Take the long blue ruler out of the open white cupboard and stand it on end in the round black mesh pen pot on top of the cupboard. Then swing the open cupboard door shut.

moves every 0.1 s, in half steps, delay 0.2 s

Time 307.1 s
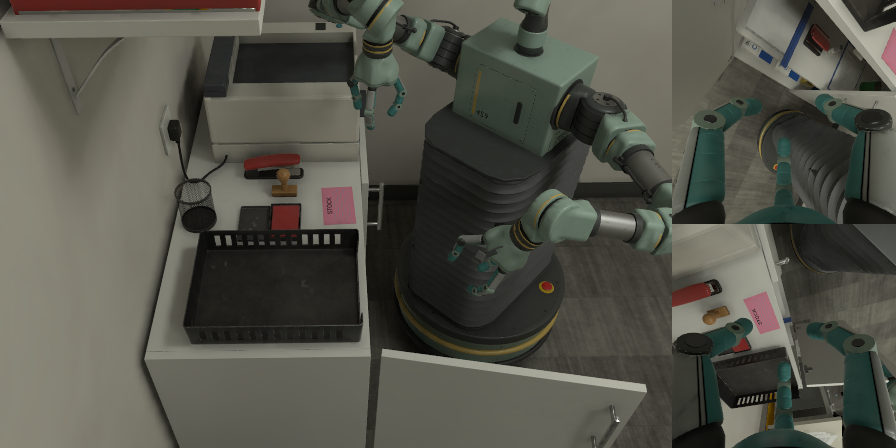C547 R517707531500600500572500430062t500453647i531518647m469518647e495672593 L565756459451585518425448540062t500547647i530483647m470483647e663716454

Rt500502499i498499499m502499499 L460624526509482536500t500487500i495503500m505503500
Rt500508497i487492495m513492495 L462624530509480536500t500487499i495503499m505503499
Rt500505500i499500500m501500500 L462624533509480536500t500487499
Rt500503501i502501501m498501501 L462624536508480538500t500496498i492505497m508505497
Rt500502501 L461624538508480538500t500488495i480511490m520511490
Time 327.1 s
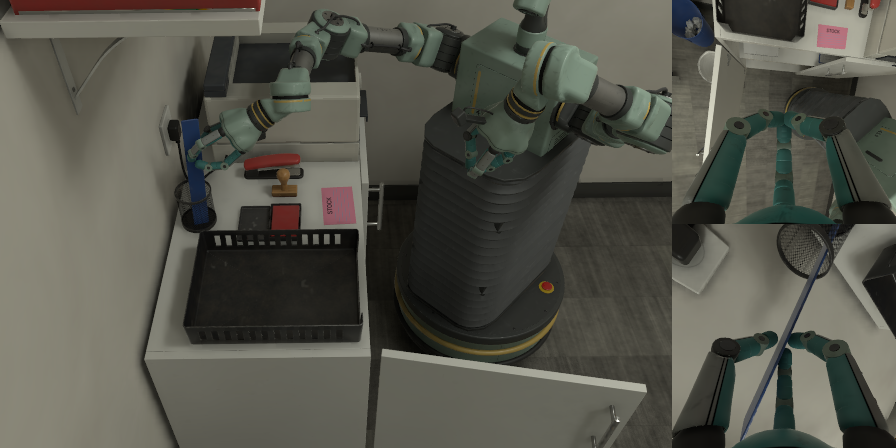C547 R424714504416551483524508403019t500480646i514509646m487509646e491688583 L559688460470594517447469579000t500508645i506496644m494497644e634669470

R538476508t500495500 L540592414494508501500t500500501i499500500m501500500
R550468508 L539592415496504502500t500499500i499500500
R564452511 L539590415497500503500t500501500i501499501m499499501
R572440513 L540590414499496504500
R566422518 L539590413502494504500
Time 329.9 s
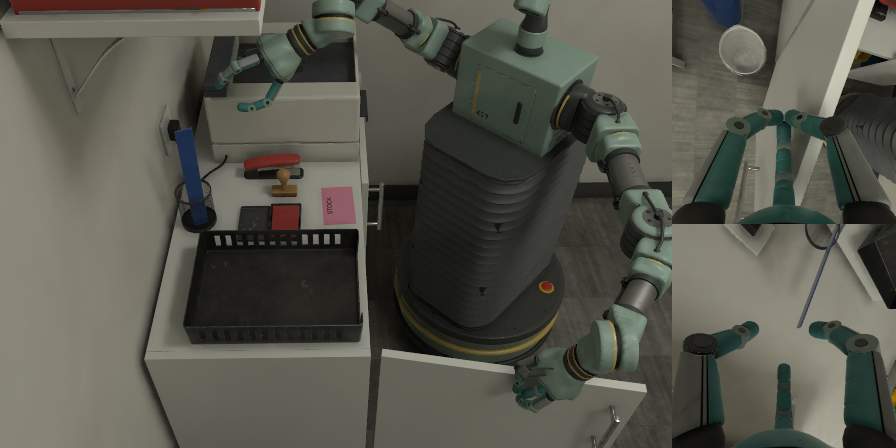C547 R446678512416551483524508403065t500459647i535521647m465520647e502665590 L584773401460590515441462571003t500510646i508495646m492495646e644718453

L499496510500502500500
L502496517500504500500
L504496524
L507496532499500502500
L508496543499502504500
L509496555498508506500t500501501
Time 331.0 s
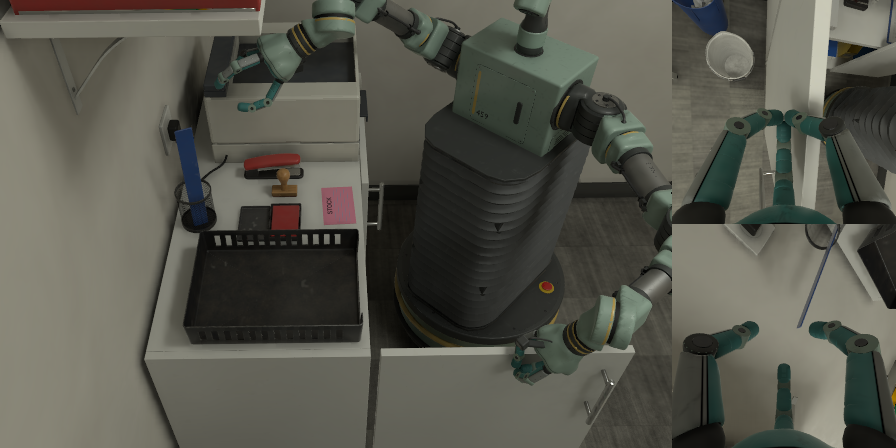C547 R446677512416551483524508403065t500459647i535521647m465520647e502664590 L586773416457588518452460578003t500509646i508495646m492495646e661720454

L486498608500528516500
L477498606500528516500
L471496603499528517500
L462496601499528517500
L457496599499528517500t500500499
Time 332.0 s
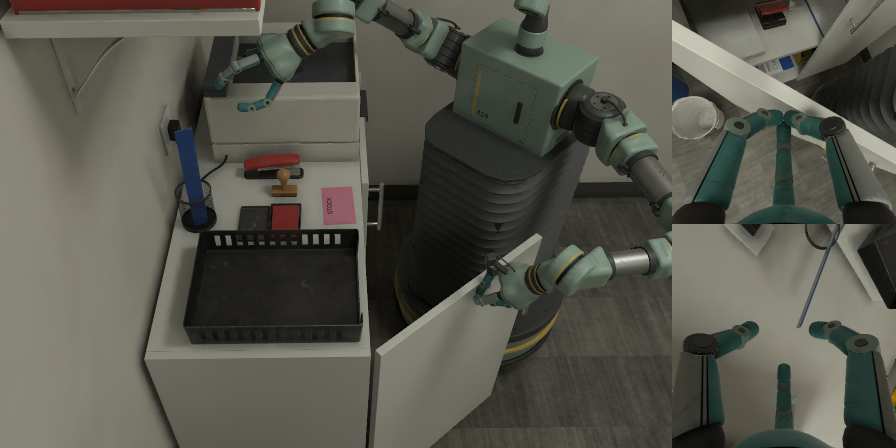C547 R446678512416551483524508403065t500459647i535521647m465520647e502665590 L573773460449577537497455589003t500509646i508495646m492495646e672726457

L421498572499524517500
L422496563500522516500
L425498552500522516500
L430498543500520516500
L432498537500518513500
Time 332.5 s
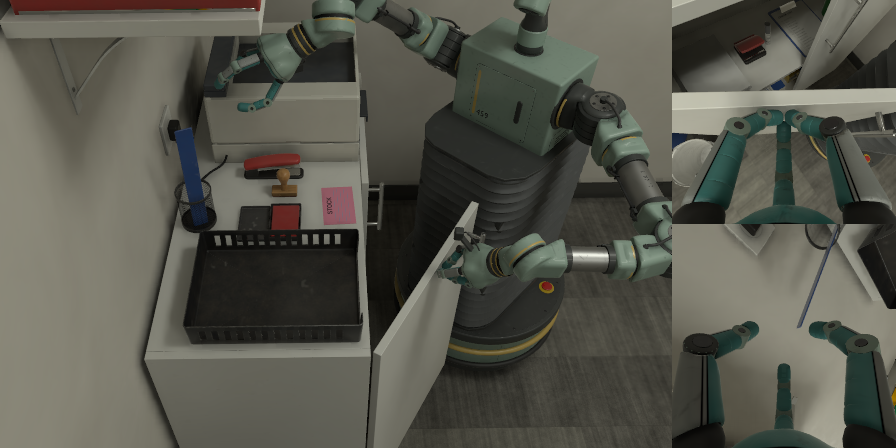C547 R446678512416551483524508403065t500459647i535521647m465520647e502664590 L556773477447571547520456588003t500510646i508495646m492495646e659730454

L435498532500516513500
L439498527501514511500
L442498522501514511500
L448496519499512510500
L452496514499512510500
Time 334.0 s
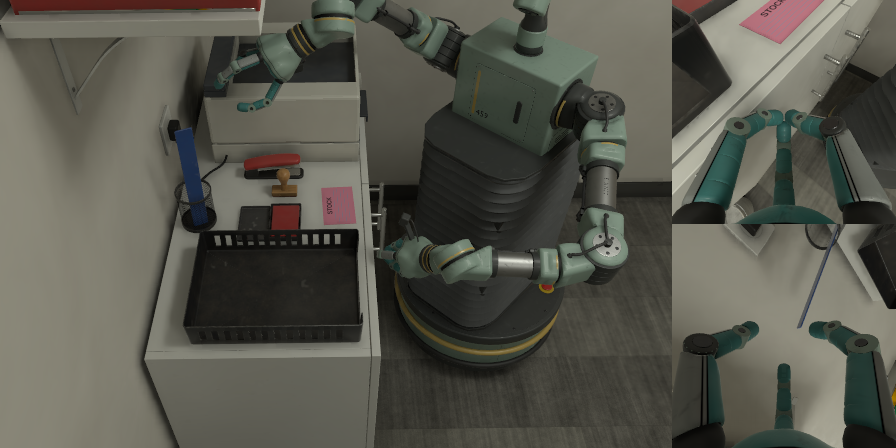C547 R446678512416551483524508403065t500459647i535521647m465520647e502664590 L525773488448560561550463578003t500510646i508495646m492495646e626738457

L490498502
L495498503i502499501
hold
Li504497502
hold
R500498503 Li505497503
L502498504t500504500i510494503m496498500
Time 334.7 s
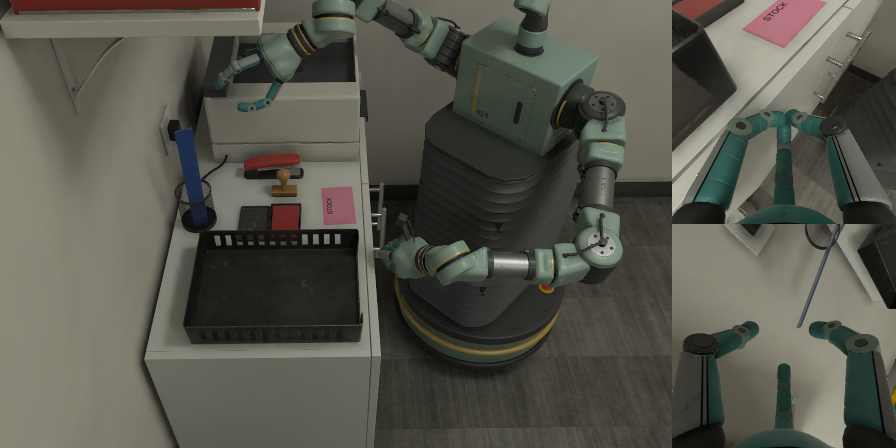C547 R446677512416551483524508403065t500459647i535521647m465520647e502664590 L523773488449559562551463577002t500510647i506497645m491495646e624738457

L517498504t500513500i519488502m489494500
L537498505t500516500i526484501m486492500
L563492503i526484501m488493500
L581484503i514492500
L587462502i499501500
R503496503 L578444503500502500500i493505500
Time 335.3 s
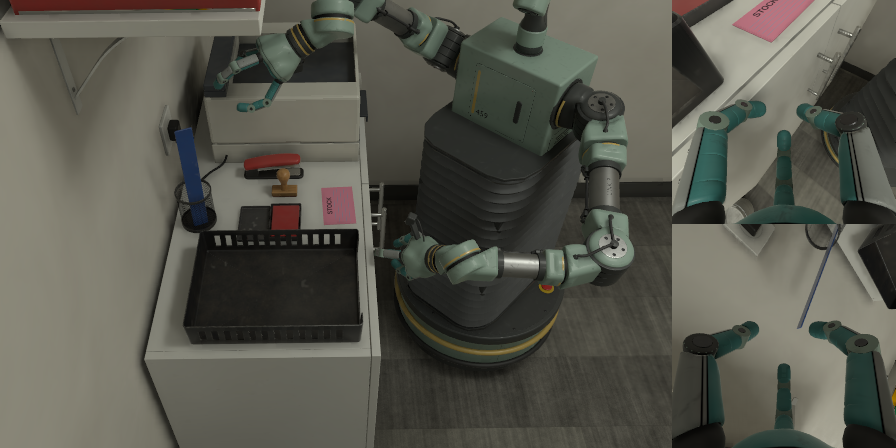C547 R445678512416551483524508403065t500459647i535521647m465520647e502664590 L530773488449559562551463578041t500526647i530482647m478488646e629738456

L560436503i492505500e552464491
L544440503e536468494
L529452503e519472495
L520462504
L512478502
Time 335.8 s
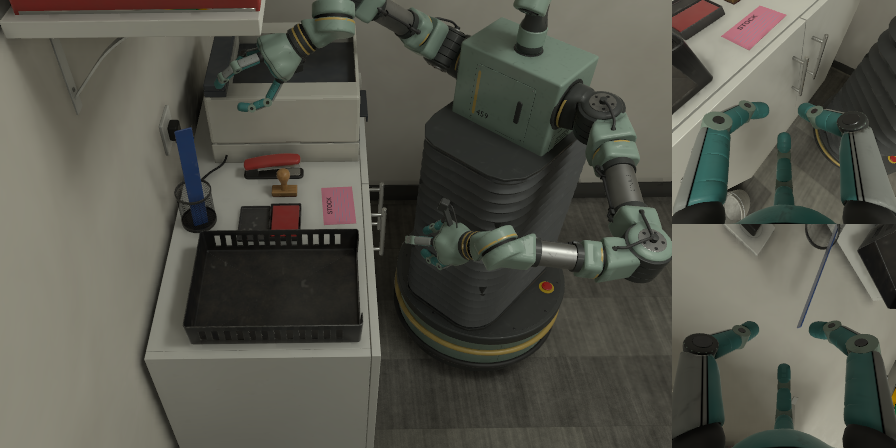C547 R446677512416551483524508403065t500459647i535521647m465520647e502664590 L545761488449559562551463577039t500527647i524486647m476486646e644732454

hold
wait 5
L499498502
hold
hold
hold
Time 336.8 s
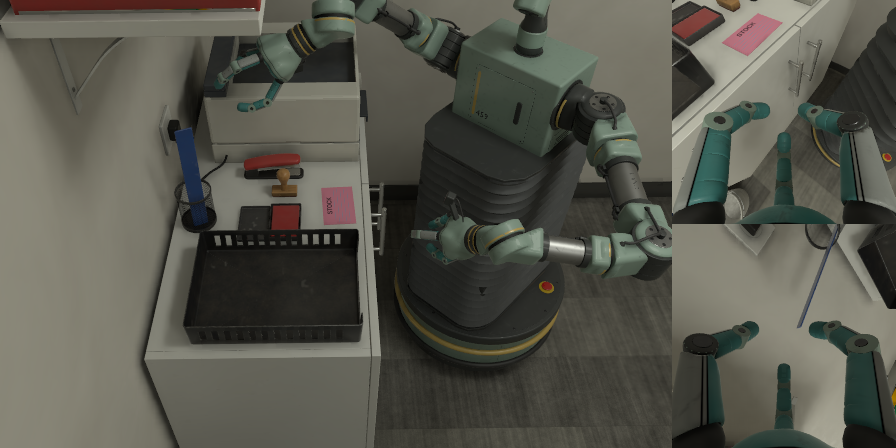C547 R446677512416551483524508403065t500459647i535521647m465520647e502665590 L547758488449559563552463577038t500527647i524487646m476486646e647730453

hold
hold
hold
hold
hold
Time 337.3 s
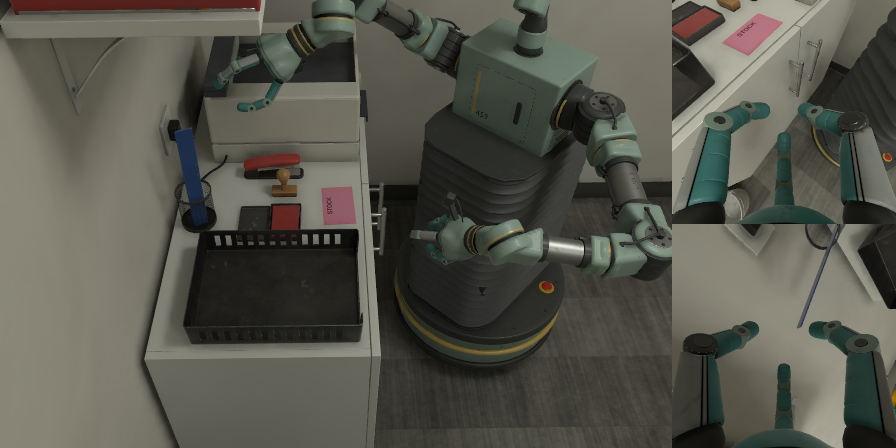C547 R446678512416551483524508403065t500459647i535521647m465520647e502665590 L546758488449559563552463577038t500527647i524487646m476486646e646730453

hold
hold
hold
hold
hold
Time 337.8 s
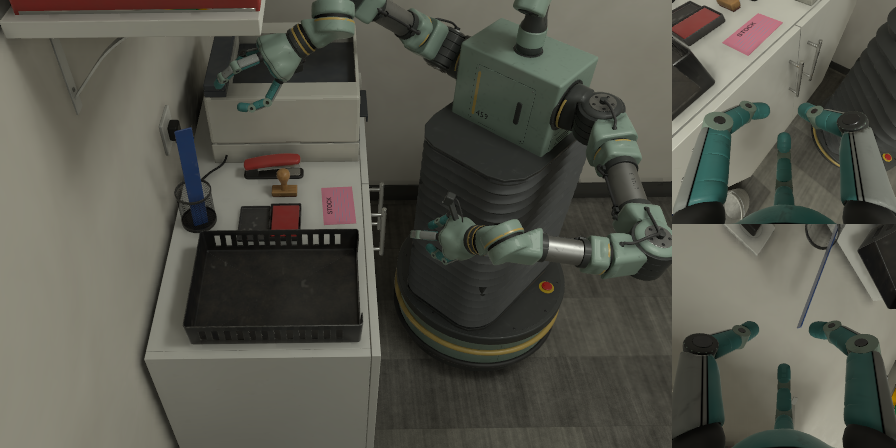C547 R446678512416551483524508403065t500459647i535521647m465520647e502665590 L546758488449559563552463577038t500527647i524487646m476486646e646730453

done
